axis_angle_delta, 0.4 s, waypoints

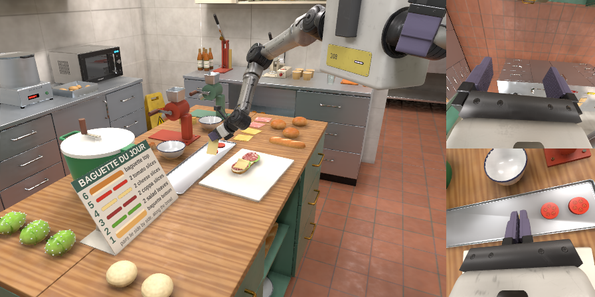R 382 -502 129, 56 -58 -60, -72 -69 0, 3. L 374 503 663, 13 -9 -99, -78 -63 -5, 94. Base. Camera 815 902 732, -30 -86 -41, -94 33 -1

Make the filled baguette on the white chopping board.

right position: -6.7 6.7 1.0; rotation: 0.37 -0.90 0.21 1.2; gripper: 0.0
left position: 0.0 0.0 0.0
base: 0.0 0.0 0.0
